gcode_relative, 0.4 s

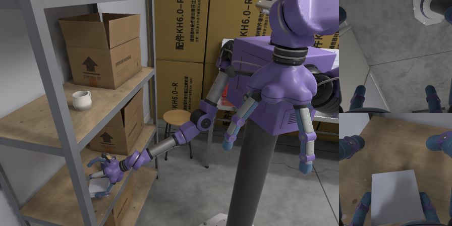R 810 -236 114, 85 -24 -47, -52 -59 -63, 141, tips 0 -79 179, 79 0 179, -1 82 179, -82 1 179. L 329 363 694, 0 0 -100, 0 -100 0, 195, tips 0 110 179, 110 0 179, 0 -110 179, -110 0 179. Camera 689 711 1001, -27 -83 -49, -95 31 0

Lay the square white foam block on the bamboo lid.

T1 G91 G1 X-0.4 Y0.2 Z5.4 A0.0 B0.0 C0.0 S137.4
T1 M100 (middle) 0.8 -2.1 0.9
T1 M100 (ring) 2.1 0.4 -0.1
